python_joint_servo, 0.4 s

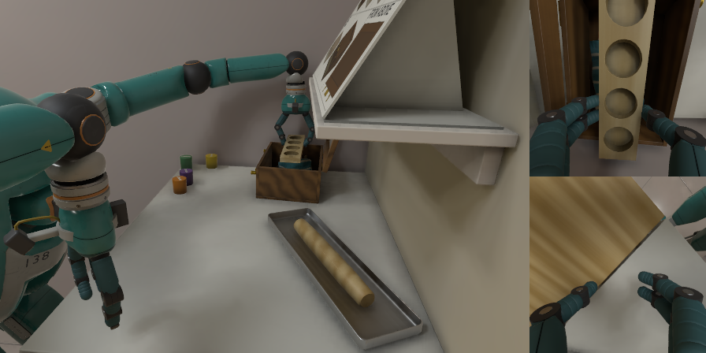R joints 112 82 -65 132 107 -92 -61, 379 -196 934, 1 0 -100, -76 65 0, 56, tips 0 -37 145, 12 36 147, -12 35 146. L joints 110 85 -77 47 101 -95 -12, 567 575 947, 5 -4 -100, -100 0 -5, 52, tips 0 38 145, 12 -31 147, -12 -31 147. Torso joints 379. Base. Camera 648 -545 1269, -15 92 -37, 99 17 2
right.servo_j([1.957, 1.429, -1.134, 2.312, 1.867, -1.601, -1.071])
right.gripper.move(0.056)
right.move_thumb(0.000, -0.037, 0.145)
right.move_index(0.012, 0.036, 0.147)
right.move_middle(-0.012, 0.035, 0.146)
left.servo_j([1.913, 1.485, -1.350, 0.826, 1.770, -1.650, -0.201])
left.gripper.move(0.052)
left.move_thumb(0.000, 0.038, 0.145)
left.move_index(0.012, -0.031, 0.147)
left.move_middle(-0.012, -0.031, 0.147)
torso.move(0.379)
base.move(0.000, 0.000, 0.000)

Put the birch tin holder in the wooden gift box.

right.move_index(0.012, 0.037, 0.147)
right.move_middle(-0.012, 0.036, 0.146)
left.servo_j([1.901, 1.522, -1.369, 0.994, 1.694, -1.596, -0.089])
left.gripper.move(0.037)
left.move_thumb(0.000, 0.015, 0.140)
left.move_index(0.012, -0.012, 0.142)
left.move_middle(-0.012, -0.012, 0.142)
